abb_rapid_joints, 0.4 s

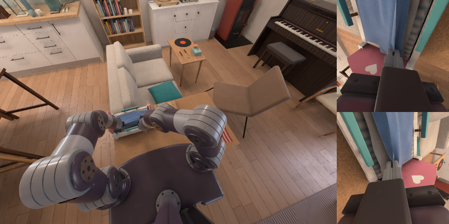R joints -40 20 91 44 -105 25 50, 457 25 104, 62 0 -78, 78 1 62, 3. L joints -2 9 92 58 -109 13 16, 460 224 106, 43 20 -88, -90 9 -42, 3. Torso joints 787. Base. Camera 7 -20 888, 50 -16 -85, -30 -95 0
T_ROB_R: MoveAbsJ [-39.8,19.8,91.4,44.1,-105.4,24.6,49.6], vmax, fine, tool0;
T_ROB_R: g_MoveTo 3.1;
T_ROB_L: MoveAbsJ [-1.9,8.9,91.9,58.1,-109.0,13.2,15.8], vmax, fine, tool0;
T_ROB_L: g_MoveTo 3.5;
Set_torso [787.5];
Set_base [0.0,0.0,0.0];

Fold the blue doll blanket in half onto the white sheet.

T_ROB_R: MoveAbsJ [-36.7,21.7,80.4,52.1,-97.8,20.0,39.6], vmax, fine, tool0;
T_ROB_R: g_MoveTo 2.4;
T_ROB_L: MoveAbsJ [-1.6,11.4,83.9,62.8,-105.5,12.3,12.1], vmax, fine, tool0;
T_ROB_L: g_MoveTo 6.0;
Set_torso [803.6];
Set_base [-0.2,0.0,0.0];
